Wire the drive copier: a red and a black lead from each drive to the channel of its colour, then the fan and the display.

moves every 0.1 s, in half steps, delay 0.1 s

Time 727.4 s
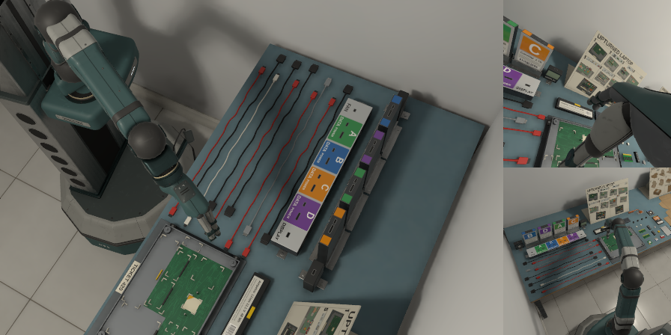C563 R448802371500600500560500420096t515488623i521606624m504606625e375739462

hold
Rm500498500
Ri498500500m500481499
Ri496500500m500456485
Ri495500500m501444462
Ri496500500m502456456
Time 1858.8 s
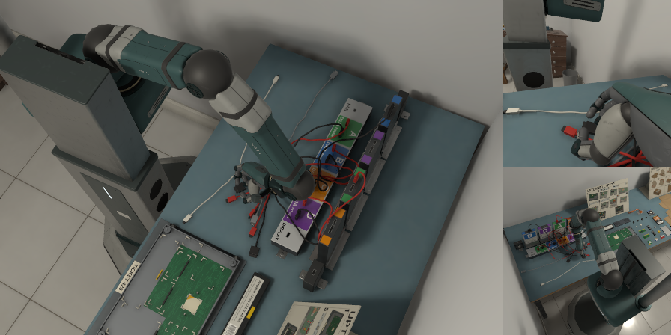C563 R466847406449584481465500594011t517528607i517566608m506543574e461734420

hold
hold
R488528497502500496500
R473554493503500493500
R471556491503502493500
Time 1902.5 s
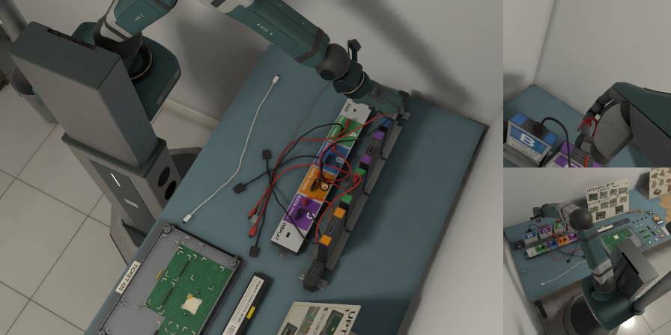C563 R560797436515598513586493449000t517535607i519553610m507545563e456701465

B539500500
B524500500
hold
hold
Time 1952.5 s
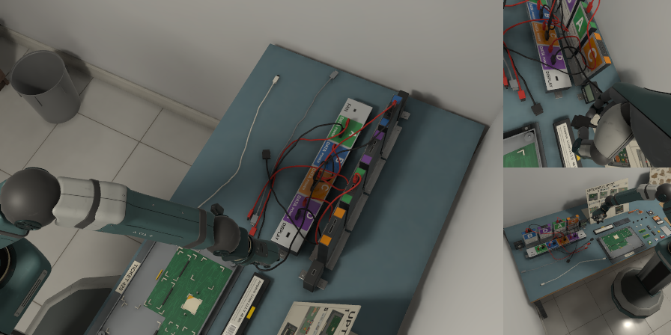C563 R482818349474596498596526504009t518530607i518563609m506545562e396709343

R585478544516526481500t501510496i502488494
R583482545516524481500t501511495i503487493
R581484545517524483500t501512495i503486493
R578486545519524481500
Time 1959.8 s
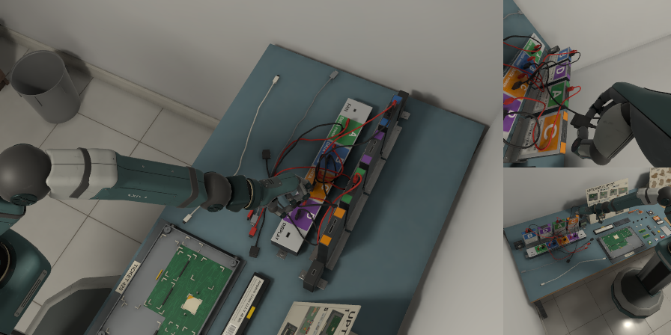C563 R505797372545586474577478561009t518529607i518563609m506545563e391705352

R524504502470478493500
R531508505470480493500
R543514508472480493500i501493497
R554520512472480493500t499505497i501492496
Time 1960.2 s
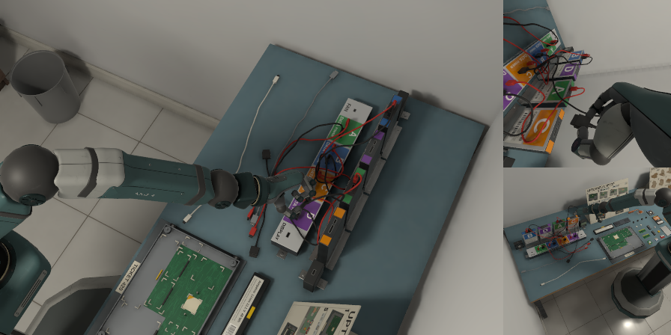C563 R511798372554576464565490575009t518529607i518563609m506545563e395710353

R562526516471478491500t500506497i502491496
R566532518470478493500t500507497
R566536518471478491500t500508496i502490495
R559536519474480492500t500509496i502489495
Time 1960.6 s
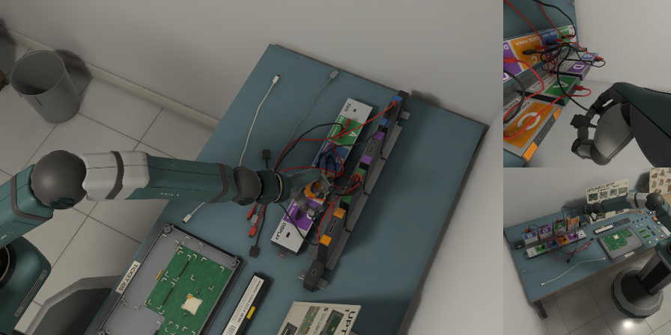C563 R525803375564565458552505585009t518529607i518562609m506545563e405723356

R534522512484488495500
R512508506
R500498503499498498500t500508496i501490495m500500499
Rt500505498i500493497
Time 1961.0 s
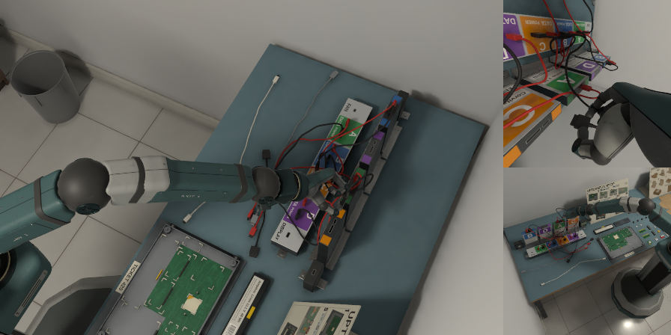C563 R531807377569558456546512588009t518530607i518562609m506545563e408729357

Rt500504498
Ri501494497m500500501
hold
B498500500
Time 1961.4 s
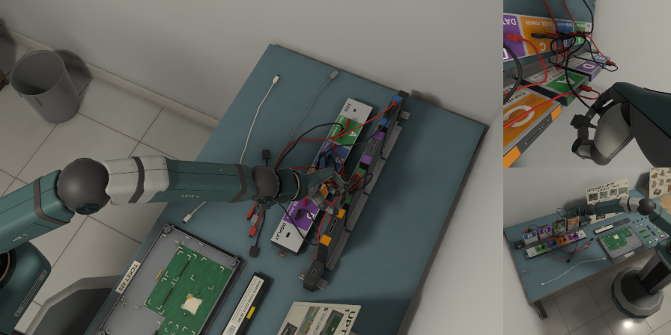C563 R531807377569558456546512588009t518529607i518563609m506545563e408729357

B488500500
B475500500
B467500500
B471500500
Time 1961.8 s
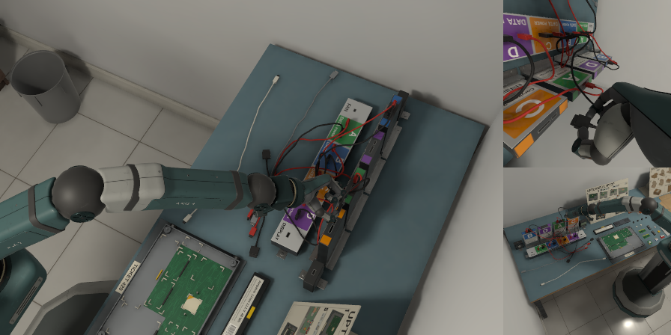C563 R527807369569558456546512588009t518529607i518563609m506545563e404729349

B484500500
hold
hold
hold
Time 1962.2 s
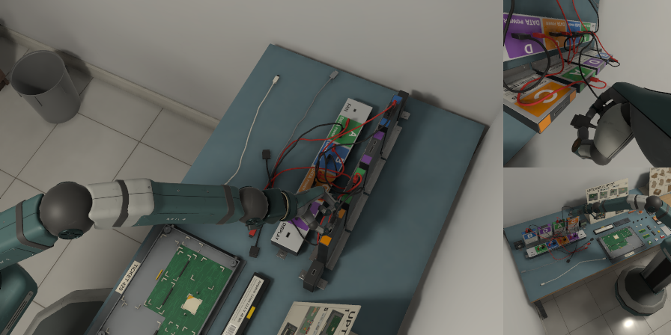C563 R525807367569558456546512588009t518529607i518563609m506545563e402729346

R499498496
hold
hold
hold
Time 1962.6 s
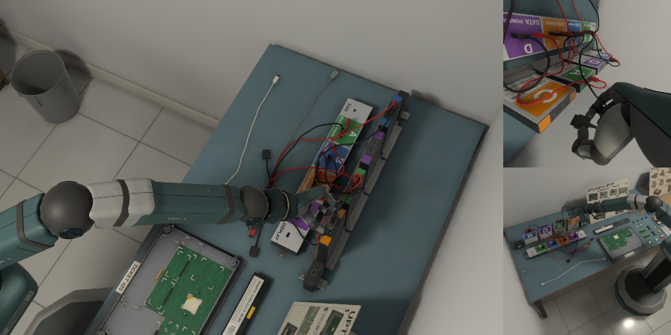C563 R525807366569558456546512588009t518529607i518563609m506545563e402729346

hold
R500516500
R501530502
R501534502
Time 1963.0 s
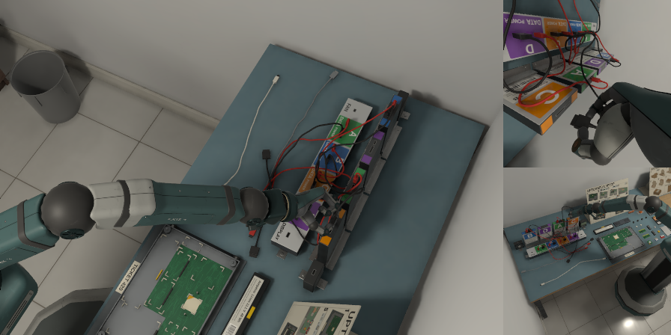C563 R525810366569558456546512588009t518529607i518563609m506545563e403731346

R500526500
hold
R500504500
hold
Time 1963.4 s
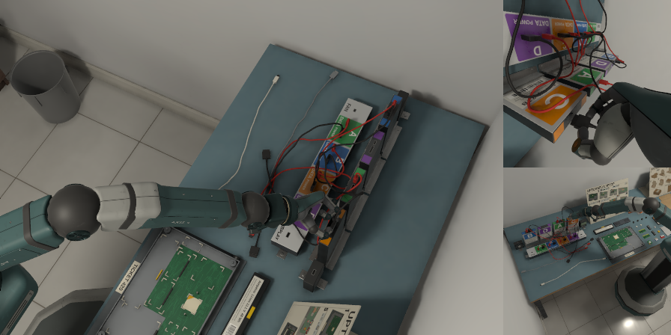C563 R525814366569558456546512588009t518529607i518563609m506545563e403733346

hold
R504492509
R508486521500498497500
R512490533500496493500
R515498536500494493500
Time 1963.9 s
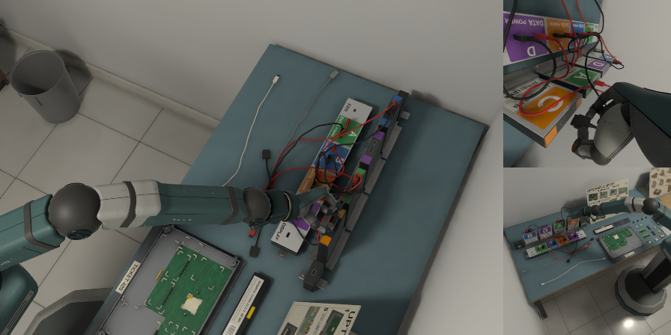C563 R527812370571557458544511589009t518529607i518563609m506545563e404734348

R512502526501496494500
hold
hold
hold
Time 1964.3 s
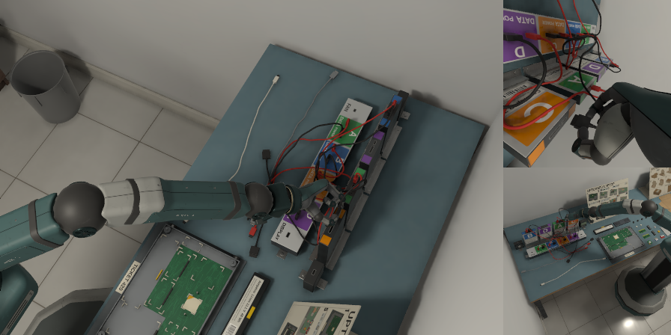C563 R529812373573555459543509590009t518529607i518563609m506545563e404737349

hold
B499500500
B492500500
B482500500
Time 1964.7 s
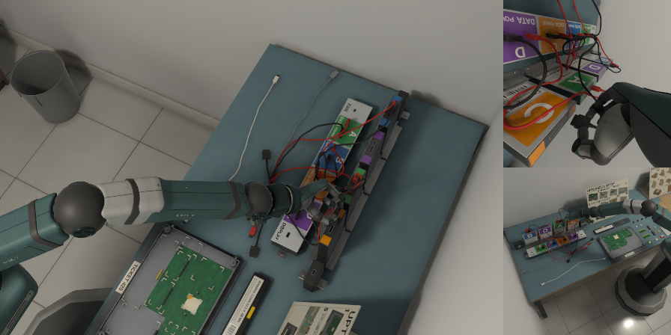C563 R528813373573555459543510590009t518529607i518563609m506545563e404737348

B477500500
B483500500
hold
hold
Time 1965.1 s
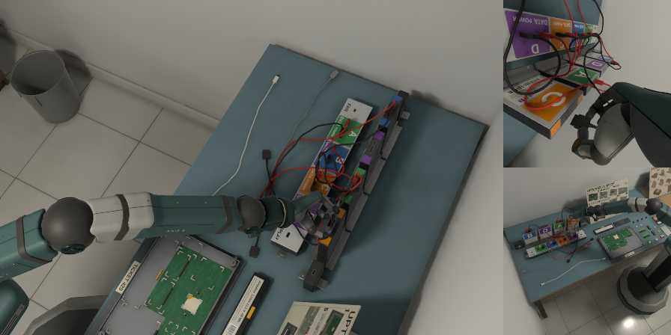C563 R525812366573555459543509590009t518529607i518563609m506545563e401737342

hold
hold
hold
hold
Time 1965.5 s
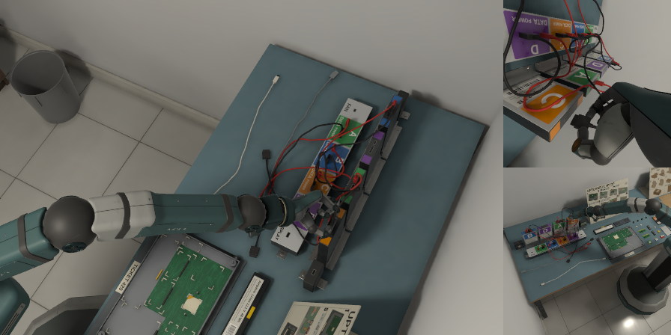C563 R525812367573555459543509590009t518529607i518563609m506545563e401737342

hold
hold
R499506498
R499512498
